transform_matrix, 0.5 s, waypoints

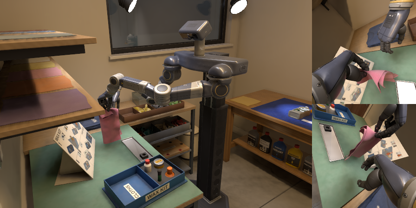R 436 -412 982, 0 0 -100, 78 62 0, 40, tips 15 19 125, 24 74 126, 6 75 126, -10 40 66, -22 39 60. L 535 -292 1058, 0 0 -100, -49 87 0, 0, tips 8 -38 124, 23 -47 124, 10 -55 127, -10 -43 56, -22 -42 51. Base. Camera 955 988 1576, -49 -80 -35, -85 53 -3
right matrix: -0.621 0.784 0.003 0.436 0.784 0.621 0.003 -0.412 0.001 0.004 -1.000 0.982; gripper: 0.040; thumb: 0.015 0.019 0.125; index: 0.024 0.074 0.126; middle: 0.006 0.075 0.126; ring: -0.010 0.040 0.066; little: -0.022 0.039 0.060
left matrix: -0.873 -0.488 -0.005 0.535 -0.488 0.873 0.001 -0.292 0.004 0.003 -1.000 1.058; gripper: 0.000; thumb: 0.008 -0.038 0.124; index: 0.023 -0.047 0.124; middle: 0.010 -0.055 0.127; ring: -0.010 -0.043 0.056; little: -0.022 -0.042 0.051
base: 0.000 0.000 0.000

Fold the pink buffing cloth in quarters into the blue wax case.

right ring: -0.010 0.040 0.065; little: -0.021 0.039 0.060
left matrix: -0.904 -0.427 0.000 0.541 -0.427 0.904 0.004 -0.296 -0.002 0.004 -1.000 1.049; thumb: 0.017 -0.062 0.115; index: 0.021 -0.039 0.121; middle: 0.006 -0.040 0.119; little: -0.021 -0.041 0.051
